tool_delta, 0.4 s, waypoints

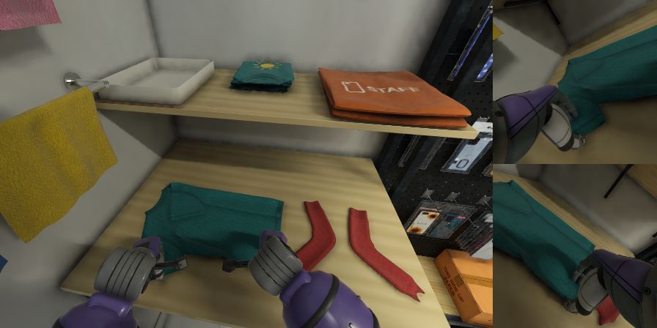R 52 545 286, 0 100 1, 18 -1 98, 36, tips 15 21 124, 21 72 125, 4 72 125, -12 73 122. L -221 545 271, 0 100 2, 39 2 -92, 36, tips 15 -21 124, 21 -72 125, 4 -72 125, -13 -73 122. Base. Head 10 38. Camera 1360, 0 61 79, 100 0 0

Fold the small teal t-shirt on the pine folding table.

R500500503500500500496t500503500i500498500m500497500r500496500 L500501503500500500495t500497500i500503500m500503500r500505500 B500500500
